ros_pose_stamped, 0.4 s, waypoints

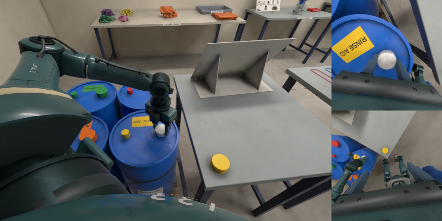R 413 46 478, 0 0 -100, 0 -100 0, 110. L 372 312 30, 0 0 -100, 4 -100 0, 49. Base. Head 40 44. Camera 92 53 499, 55 46 -69, 64 -77 0
right_pose: {position: {x: 0.4135, y: 0.0462, z: 0.4778}, orientation: {x: -1.000, y: 0.000, z: 0.000, w: 0.000}}
right_gripper: {position: 0.1100}
left_pose: {position: {x: 0.3722, y: 0.3117, z: 0.0298}, orientation: {x: -1.000, y: -0.022, z: 0.002, w: 0.002}}
left_gripper: {position: 0.0491}
base: {forward: 0.0000, left: 0.0000, turn_left: 0.000}
head: {pan: 0.698, tilt: 0.767}

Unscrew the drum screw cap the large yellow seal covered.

right_pose: {position: {x: 0.4138, y: 0.0459, z: 0.4778}, orientation: {x: -1.000, y: 0.000, z: 0.000, w: 0.000}}
left_pose: {position: {x: 0.3722, y: 0.3103, z: 0.0288}, orientation: {x: -0.936, y: -0.351, z: 0.002, w: 0.001}}
left_gripper: {position: 0.0391}
base: {forward: -0.0002, left: 0.0001, turn_left: 0.000}
